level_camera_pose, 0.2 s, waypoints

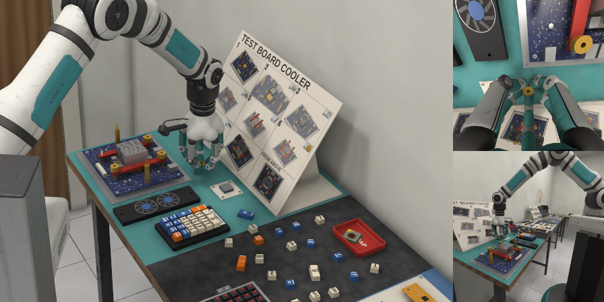R -20 1046 1508, 0 100 0, 47 0 89, 15, tips 0 -15 147, 14 -4 146, 9 12 147, -9 13 146, -15 -5 147. Base. Camera 1085, 2 56 83, 100 -4 0
R495762627500600500547500589015t500500500i500500500m500500500r500500500l500500500 B500500500

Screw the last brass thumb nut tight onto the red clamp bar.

R487756628500600500512500599001t500514492i483505489m489484488r510485489l519507488
